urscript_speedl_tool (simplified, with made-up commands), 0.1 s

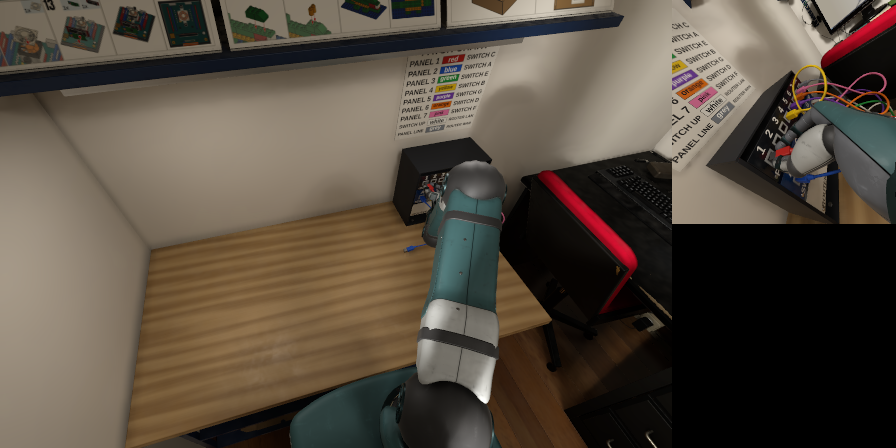R 312 704 787, -35 14 93, 93 12 34, 2, tips 9 34 124, 16 57 126, 6 45 63. Base. Head -15 49. Camera 1725, 0 75 66, 100 0 0

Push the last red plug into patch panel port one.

speedl(in_tool([0.002, -0.005, 0.017, 0.00, 0.00, 0.00]), a=5)
rq_move(255)
set_thumb([0.000, 0.000, 0.000])
set_index([0.000, 0.000, 0.000])
set_middle([0.000, 0.000, 0.000])
set_base([0.000, 0.000, 0.00])
set_head([0.00, 0.00])
